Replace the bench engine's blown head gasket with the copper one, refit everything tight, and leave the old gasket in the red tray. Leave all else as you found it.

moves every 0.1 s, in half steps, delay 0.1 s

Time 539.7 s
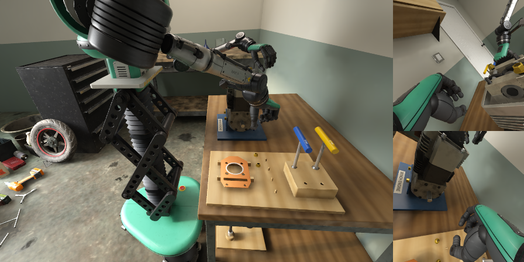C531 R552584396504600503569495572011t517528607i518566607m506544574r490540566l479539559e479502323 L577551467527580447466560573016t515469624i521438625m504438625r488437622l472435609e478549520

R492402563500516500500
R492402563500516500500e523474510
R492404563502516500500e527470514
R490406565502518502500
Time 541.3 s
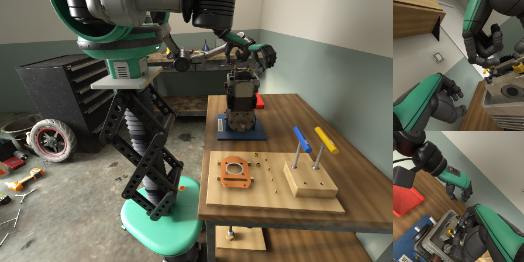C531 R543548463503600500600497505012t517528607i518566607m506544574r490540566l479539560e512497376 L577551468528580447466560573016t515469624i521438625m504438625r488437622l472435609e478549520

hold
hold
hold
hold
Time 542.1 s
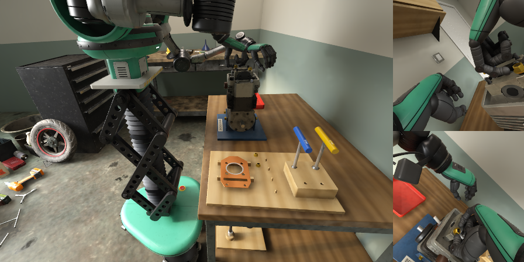C531 R542551464503600500600497505006t517532607i518563609m506544574r490540566l479539560e512498376 L577551468528580447466560573016t515469624i521438625m504438625r488437622l472435609e478549520

Rt500498499i500498498m500500499l500500499
R500500500500498502500t500500499i500497498m500500498r500500498l500500498
R500502500500496502500t500501498m500500497r500500497l500500497
Rt501503499i501496499m500500497
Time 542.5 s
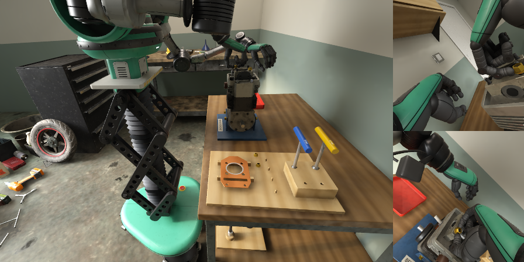C531 R543552464503600500600497507004t517532606i518559607m506544573r490540565l479539559e511498376 L577551467528580447466560573016t515469624i521438625m504438625r488437622l472435609e478549520

Rr500501498
R500500500500494500500m500500498l501501499
R500500500500474500500t500502499
R502500500500450500500
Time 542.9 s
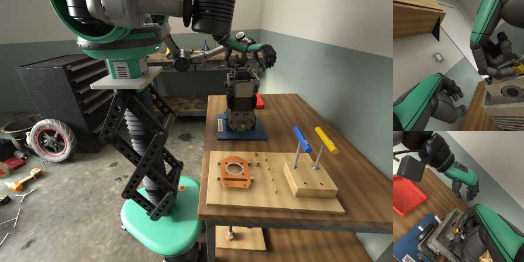C531 R542552464503600501600497509003t518533606i519559607m506544570r490541562l479539557e511498375 L576551467528580447466560573016t515469624i521438625m504438625r488438622l472435609e478549520

R504500500500428500500e490486439
R504500500500412498500
R504500500500406498500r500500499l500500499
R504500500500404500500i500496498
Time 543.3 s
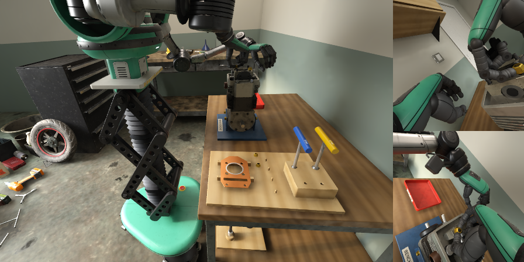C531 R543551464503600502582497558003t519534606i519559607m506544569r490541562l479540556e509496363 L576551467528580447466560573016t515469624i521438625m504438625r488438622l472435609e478549520

R504500500502408502500m500500499e494476474
R504500500502412500500
R504498500502414500500t499501500
R502498502502414500500
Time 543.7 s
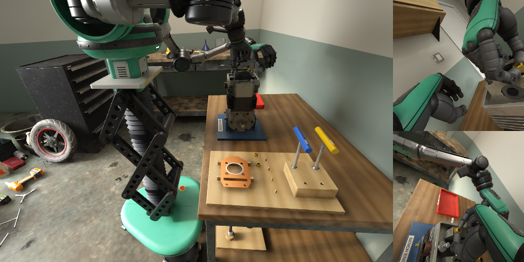C531 R543551465501600503540497592003t519534606i518559607m506544569r490541561l479540555e509493360 L577551468528580447466560573016t515469624i521438625m504438625r488437622l472435609e478549520

R500496502502418500500
R500496502502430500500
R500494500500446502500
R500492500500460502500
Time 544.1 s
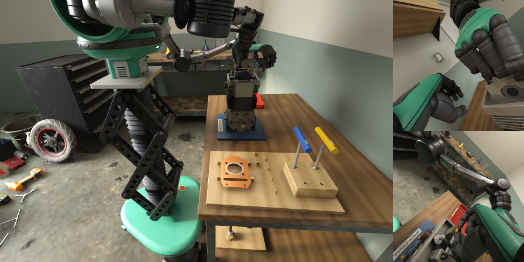C531 R543551465500600505487495599003t518534606i518559608m506544569r490541561l479540555e509499366 L577551468527580447466560573016t515469624i521438625m504438625r488437622l472435609e478549520

R500490500500474500500t499501499
R500488500500486500500r499500499
R500486498500494500500
R500484500l500500499
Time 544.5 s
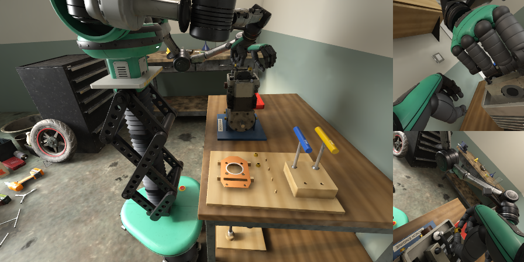C531 R543549465498600504467495594003t518533606i518559608m506544569r490541561l479540555e510501371 L577551467528580447466560573016t515469624i521438625m504438625r488437622l472435609e478549520

R500486500
hold
Rm500500499
hold
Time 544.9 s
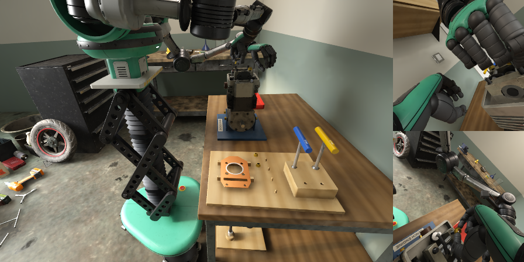C531 R543547465498600505466495594003t517533606i518559608m506544569r490541560l478540555e511500371 L577551467528580447466560573016t515469624i521438625m504438625r488437622l472435609e478549520

hold
R502498476500508500500e495492472
R503496449500516500500e489488443
R509494417500526500500
R511494399500532500500
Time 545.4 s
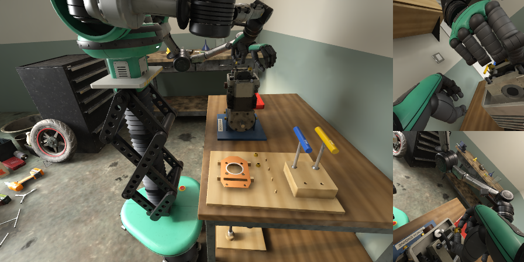C531 R544546461499600504471495596003t517533606i518559608m506544568r490541560l478540555e510498366 L577551468528580447466560573016t515469624i521438625m504438625r488437622l472435609e478549520

R512492388500536500500
R512494386500536502500
R512498386500536502500e446488409
R512504388500534500500e440488415
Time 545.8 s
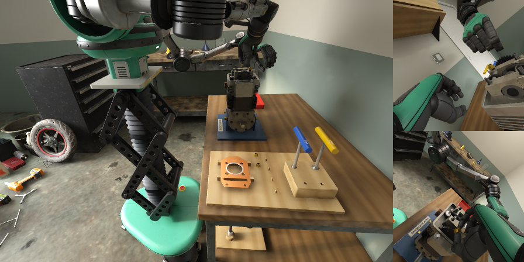C531 R546545440500600505494495600003t517533606i518559608m506544568r490541560l478540555e502498346 L577551467527580447466560573016t515469624i521438625m504438625r488438622l472435609e478549520

R509524395498532500500e441496429
R507546401498530500500e442508441
R506570411500526502500e448518455
R505582419500522500500
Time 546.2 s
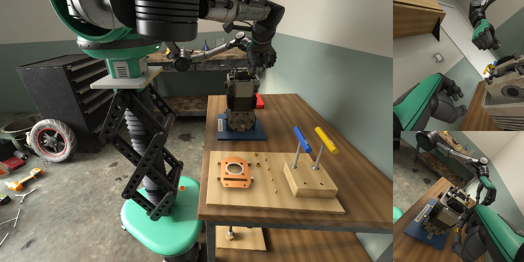C531 R549551416501600505519495598003t517533606i518559608m506544568r490541560l478540555e487498329 L577551467528580447466560573016t515469624i521438625m504438625r488438622l472435609e478549520

R505584423500522500500
R503586423498522500500
R503584423498522500500
R503584423500520500500
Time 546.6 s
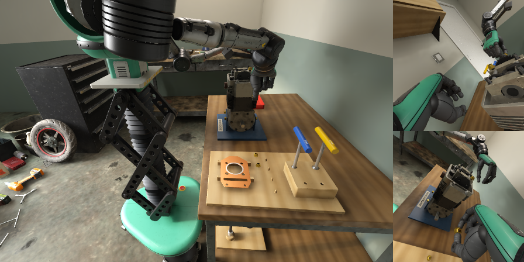C531 R550566403501600505532495595003t517533606i518559608m506544568r490541560l478540555e481502325 L577551467527580447466560573016t515469624i521438625m504438625r488437622l472435609e478549520

R503584421500522498500
R503584423500522498500e477516490
R503584423498522500500
R505584423500520500500
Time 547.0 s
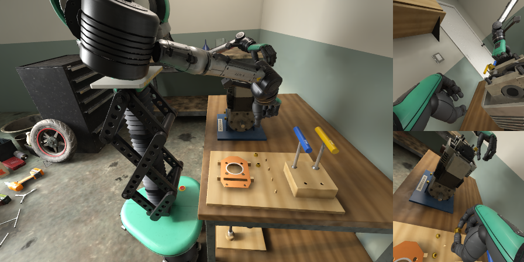C531 R550583387502600504546495589003t517533606i518559608m506544568r490541560l478540555e474506322 L577551467528580447466560573016t515469624i521438625m504438625r488437622l472435609e478549520

R501586426500512500500
R500588430
R496588438498494498500
R495586448500488498500
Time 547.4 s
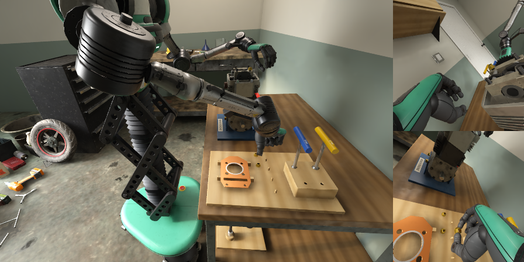C531 R551601373502600504554495584003t517533606i518559608m506544568r490541560l478540555e471512323 L577551467528580447466560573016t515469624i521438625m504438625r488437622l472435609e478549520

R497574468500488500500
R499560486
R500542498
R498528498
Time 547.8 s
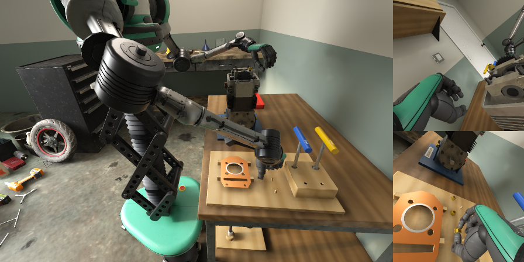C531 R551616365502600505549495587003t517533606i518559608m506544568r490541560l478540555e473522328 L577551467528580447466559573016t515469624i521438625m504438625r488438622l472435609e478549520

R500512500
R500504500
hold
hold
